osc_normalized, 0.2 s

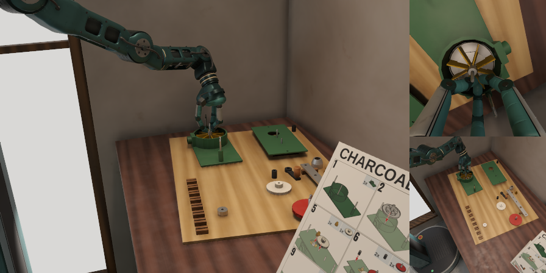R 565 208 55, -9 1 -100, -44 90 5, 1, tips 0 -8 151, 9 5 153, -6 4 151. Base. Camera 241 -1107 562, 21 91 -37, 97 -25 -5

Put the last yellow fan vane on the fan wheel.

[0.000, 0.000, 0.000, 0.000, 0.000, 0.000, 0.84, 0.000, -0.050, 0.020, 0.062, 0.036, 0.027, -0.056, 0.033, 0.028, 0.000, 0.000, 0.000]
